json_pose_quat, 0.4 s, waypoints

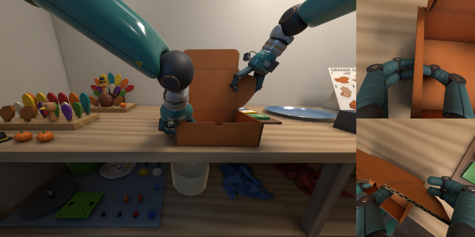R 659 -230 1040, 26 41 -87, 48 -84 -26, 43, tips 0 -30 130, 12 29 130, -12 30 131. L 588 3 916, 63 -1 -77, -1 -100 1, 4, tips 0 12 128, 12 -9 130, -12 -9 130. Base. Head 0 17. Camera 199 0 1080, 96 0 -29, 0 -100 0
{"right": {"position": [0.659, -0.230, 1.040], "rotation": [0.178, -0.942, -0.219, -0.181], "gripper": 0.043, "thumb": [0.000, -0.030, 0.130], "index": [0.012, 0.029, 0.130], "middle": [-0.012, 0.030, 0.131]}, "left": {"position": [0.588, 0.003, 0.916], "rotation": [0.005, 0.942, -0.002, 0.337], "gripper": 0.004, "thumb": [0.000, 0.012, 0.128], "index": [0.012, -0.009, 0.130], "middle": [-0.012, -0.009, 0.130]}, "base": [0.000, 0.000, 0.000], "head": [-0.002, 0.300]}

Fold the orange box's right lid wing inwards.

{"right": {"position": [0.650, -0.223, 1.039], "rotation": [0.124, -0.966, -0.087, -0.209], "thumb": [0.000, -0.031, 0.129], "middle": [-0.012, 0.029, 0.131]}, "left": {"position": [0.589, 0.004, 0.901], "rotation": [0.004, 0.940, -0.003, 0.342], "gripper": 0.000, "thumb": [0.000, 0.004, 0.123], "index": [0.012, -0.001, 0.126], "middle": [-0.012, 0.001, 0.125]}, "base": [0.000, 0.000, 0.001], "head": [0.001, 0.301]}
